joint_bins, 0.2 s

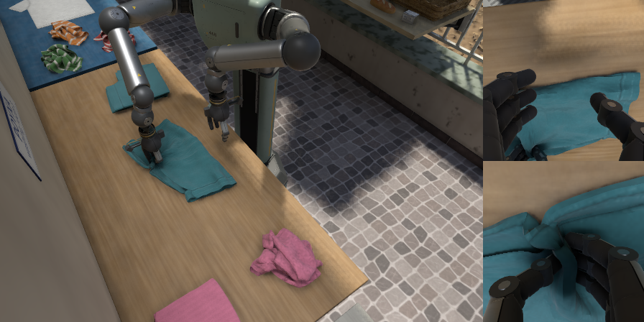R joints 100 8 -127 81 -56 15 -84, 567 -58 861, 0 0 -100, -36 -93 0, 5, tips 0 -9 143, 23 10 146, 0 14 145, -23 13 146. L joints 115 34 -115 131 -69 9 59, 395 146 982, 0 1 -100, 56 83 0, 59, tips 0 39 145, 23 -38 146, 0 -38 147, -23 -37 146. Torso joints 759. Base. Camera 1120 700 1898, -54 -34 -77, -53 85 -1

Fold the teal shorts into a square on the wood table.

130 129 128 127 127 130 127 0 128 128 128 128 128 128 128 128 128 128 128 128 128 128 128 128 128 128 128 122 128 128 128 128 128 128 128 128 128 128 128 128 128 128 128 128
